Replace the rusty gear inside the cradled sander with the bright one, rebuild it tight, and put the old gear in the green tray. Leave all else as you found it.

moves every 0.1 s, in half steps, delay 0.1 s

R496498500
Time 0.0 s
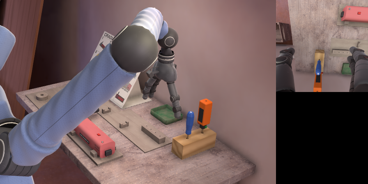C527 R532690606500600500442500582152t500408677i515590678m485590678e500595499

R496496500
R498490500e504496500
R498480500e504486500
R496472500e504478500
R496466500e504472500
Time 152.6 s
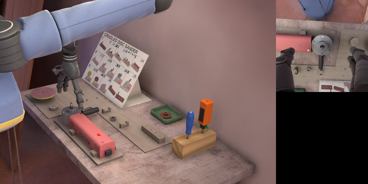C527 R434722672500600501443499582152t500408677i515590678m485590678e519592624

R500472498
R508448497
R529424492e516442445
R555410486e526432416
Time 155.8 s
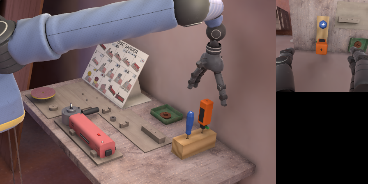C527 R581692638500600500442500582152t500408677i515591678m485591678e537577542

R507498481
R517496459
R531496434
R540496415500502500500e496508448
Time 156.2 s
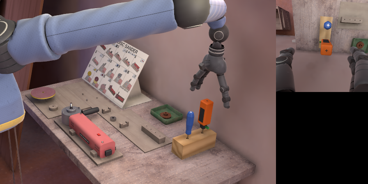C527 R585692630500600500442500582152t500408677i515591678m485591678e536578536

R547498402e494506446
R549500400
R540528415
R530560436
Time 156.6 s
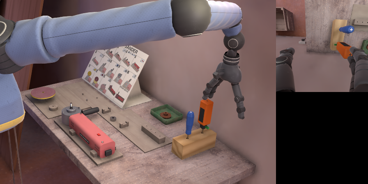C527 R596695610500600501443499582152t500408677i515591678m485591678e535581523

R514590467
R501606490e515548517
R494608502
R494596504
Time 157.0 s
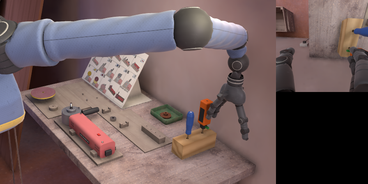C527 R598716606499600500443500582152t500408677i515591678m485591678e538590524

R494576502
R494552502e511552507
R490524507e508546501
R487506511e504530500
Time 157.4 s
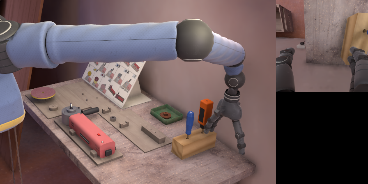C527 R598729607500600499443500582152t500408677i515591678m485591678e539599525

R485496517e505524508
R487496515e505522510
R489496513
R491498511
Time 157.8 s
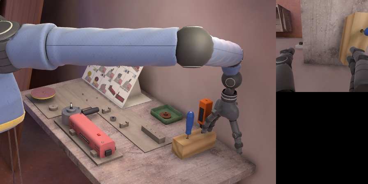C527 R596729609500600500443500582152t500408677i515591678m485587679e540602525

Rm500505498
R496496500
R505496488m500501500
R511492479t500504500i500495500m500496500
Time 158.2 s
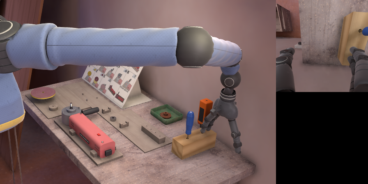C527 R596729610500600500443500582152t500408677i515591678m485591678e540602525

R509474481t500512500i500488500m500487500
R501450492i500488500
R498422498t500510499i500489499m500489499
R498402500t500507500i500489500m500489500e494462498
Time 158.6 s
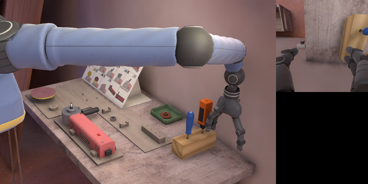C527 R598720607500600500443500582134t500421677i515577678m485577678e539599521

R498384500t500506500i500488500m500488500e494454504
R496380504498500502500t500506500i500488500m500488500e492452507
R484398527t500507500i500488500m500488500
R470422556t500507500i500488500m500488500
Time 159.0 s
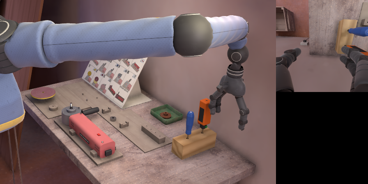C527 R597697609500600501443499582111t500429677i515562678m485563678e537589520

R456458585t500508500i500488500m500488500
R447484602t500509500i500488500m500488500
R442502608498500502500t500509500i500488500m500488500e512494585
R445516600t500510499i500489500m500489500e508490586
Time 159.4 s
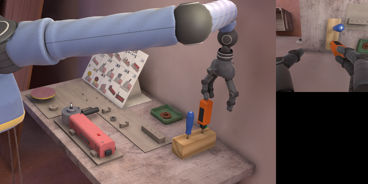C527 R586693629499600499443500582086t500439677i515548678m485548678e538585534

R463552567t500510500i500495500m500495500e509510564
R480590529t500510500i500496500m500496500e513542537
R492608505t500512500e513556519
R498602496t500501500e511552511
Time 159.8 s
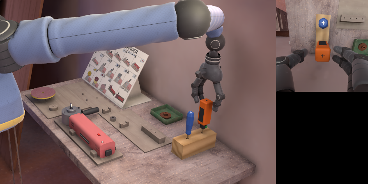C527 R581709638499600498443500582067t500452677i515541678m485542678e540590544

R500578496502500500500t500505499i500494499m500494499
R498552498t500501500i500499500m500499500
R496524500t500508499i500496499m500496499
Rt500503500i500503500m500502500
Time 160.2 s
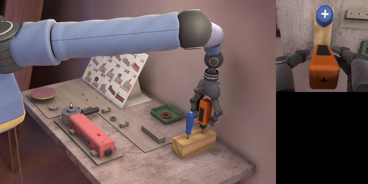C527 R581722638498600499443500582061t500455676i515538678m485539678e541595546

Rt500502500
R498498498
Rm500501501
hold
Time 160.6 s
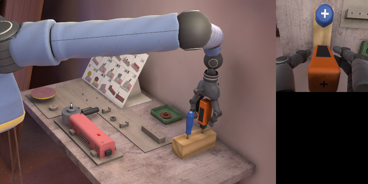C527 R581722638498600499443500582060t500458676i515540678m485540678e541596545

R496496500t500505500i500496500m500495500
R494496500498498498500m500495500
Ri500496500m500495500
R496498500498498498500t500505500i500496500m500495500
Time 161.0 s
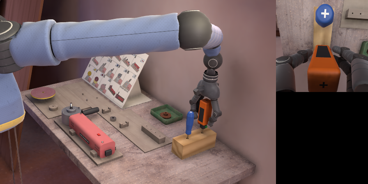C527 R581722638499600498442501582052t500462676i515537678m485536678e541596546

Ri500496500m500495500
Rt500505500i500496500m500495500
Rt500504500i500496500m500495500
Rt500504500i500496500m500495500
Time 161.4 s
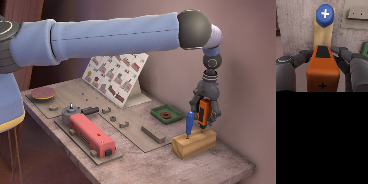C527 R581723638500600498442501581043t500467676i515533678m485531678e541596546

Rt500499500i500496500m500499500
Rt500499500i500496501
Ri500496501
Rt500501500i500501500m500499500
Rt500512497i500493498m500491498
Rt500524492i500484494m500482494
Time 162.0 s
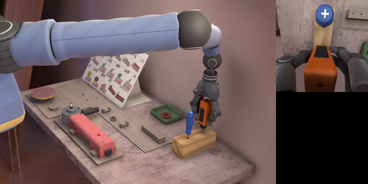C527 R581723638499600498442501581040t500467677i515529678m485530678e541596546

Rt500531488i500477492m500476492
Rt500529488i500477492m500476491
Rt500529488i500476492m500475491
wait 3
R498494500
R498492500
R496492500
hold
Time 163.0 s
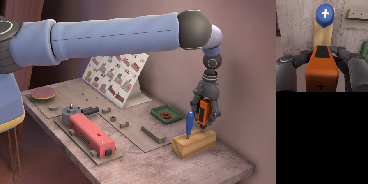C527 R581723638499600498442501581035t500470676i515528678m485528678e541596546

hold
hold
R498476500
R498458500
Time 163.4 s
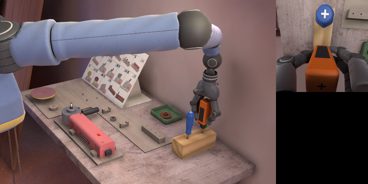C527 R581721638499600498442501581035t500470676i515528678m485528678e541595546

R496444502
R496436500
R498424502e494468504
R494416502e492460505
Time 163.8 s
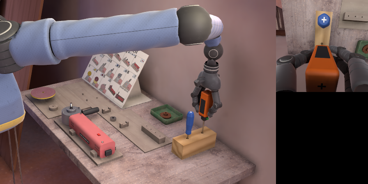C527 R581711638500600498442501581035t500470676i515528678m485528678e540592544

R469406512
R437406519
R406432529e488454507
R382466534e489456517
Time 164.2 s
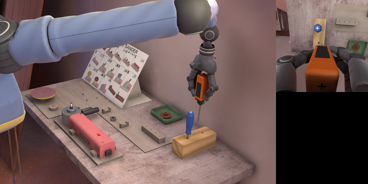C527 R570692642500600498442501581035t500470676i515528678m485528678e537580542

R370488539e493474521
R369496541e500494522
R371498541e500496528
R370496539502500502500e500498532
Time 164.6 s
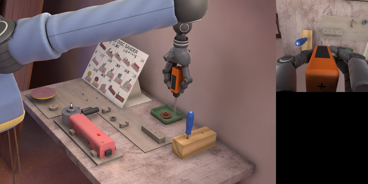C527 R543691649501600498442502581035t500470676i515528678m485528678e536575547

R366496540e501500536
R366496540e499498546
R366498540e498496556
R369496541e496494560
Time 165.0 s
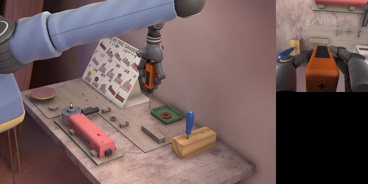C527 R516691657501600499442501581035t500470676i515528678m485528678e535573557

R369498541502502502500e493496569
R369496541e491496573
R368496539e488496579
R368496539e484496585
